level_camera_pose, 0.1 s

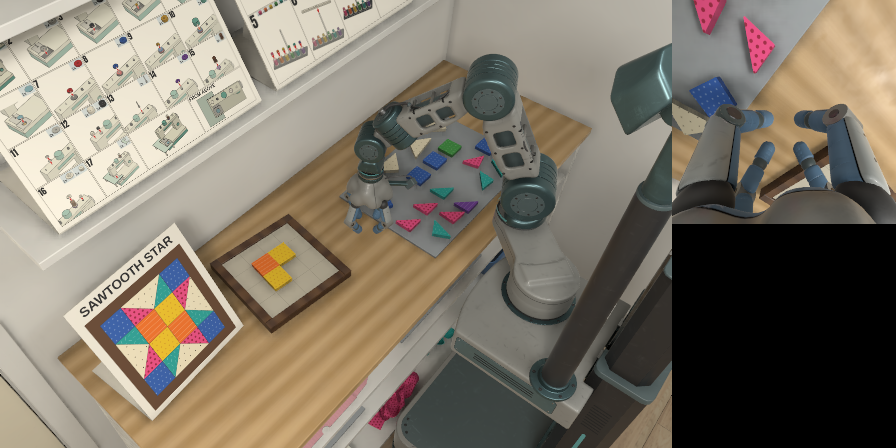R 72 1161 1007, -1 100 0, -72 -1 -69, 45, tips 0 -32 158, 32 0 157, 0 32 157, -32 0 157. Base. Camera 1229, 0 76 65, 100 1 0
R518790502499600500428499431045t500500500i500500500m500500500r500500500 B500500500

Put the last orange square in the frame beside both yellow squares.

R534790512500600500428500430045t500501500m500499500
